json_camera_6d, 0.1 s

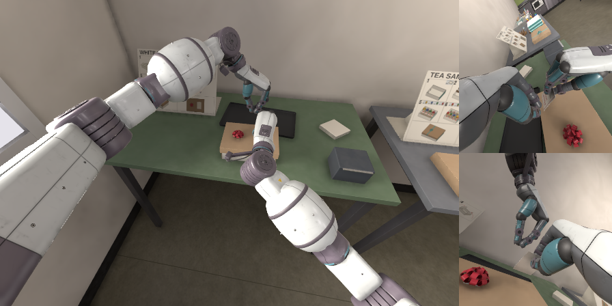R 136 -115 728, 22 -21 95, 23 -94 -26, 0, tips 22 54 152, 24 70 154, 9 56 79. L 98 -177 744, 0 68 74, -100 2 -1, 0, tips 21 -50 153, 30 -65 154, 6 -63 153. Base. Head 0 47. Camera 1384, 0 -68 -73
{"right": {"position": [0.136, -0.115, 0.728], "rotation": [-0.949, -0.274, 0.158, 0.229, -0.939, -0.256], "gripper": 0.000, "thumb": [0.022, 0.054, 0.152], "index": [0.024, 0.070, 0.154], "middle": [0.009, 0.056, 0.079]}, "left": {"position": [0.098, -0.177, 0.744], "rotation": [0.020, 0.736, -0.676, -1.000, 0.016, -0.013], "gripper": 0.000, "thumb": [0.021, -0.050, 0.153], "index": [0.030, -0.065, 0.154], "middle": [0.006, -0.063, 0.153]}, "base": [0.000, 0.000, 0.000], "head": [0.000, 0.819]}

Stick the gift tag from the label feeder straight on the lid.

{"right": {"position": [0.138, -0.100, 0.744], "rotation": [-0.958, -0.257, 0.126, 0.218, -0.941, -0.257], "gripper": 0.000, "thumb": [0.023, 0.064, 0.149], "index": [0.026, 0.060, 0.151], "middle": [0.009, 0.055, 0.079]}, "left": {"position": [0.102, -0.173, 0.749], "rotation": [0.021, 0.736, -0.676, -1.000, 0.016, -0.014], "gripper": 0.000, "thumb": [0.022, -0.052, 0.152], "index": [0.030, -0.062, 0.154], "middle": [0.006, -0.063, 0.153]}, "base": [0.000, 0.000, 0.000], "head": [0.000, 0.819]}
